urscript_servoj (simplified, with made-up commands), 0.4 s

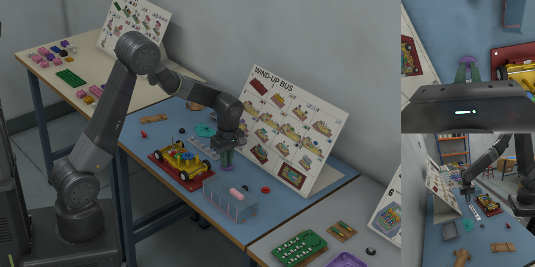R joints -20 40 83 0 57 -91, 563 113 819, 0 0 -100, -93 -36 0, 12. Torso joints 337. Base. Camera 130 -1336 1980, 19 80 -57, 97 -23 0
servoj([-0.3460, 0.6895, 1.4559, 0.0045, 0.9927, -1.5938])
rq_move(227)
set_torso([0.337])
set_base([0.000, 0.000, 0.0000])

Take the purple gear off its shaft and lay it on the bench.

servoj([-0.3473, 0.6935, 1.4551, 0.0043, 0.9905, -1.5924])
rq_move(193)
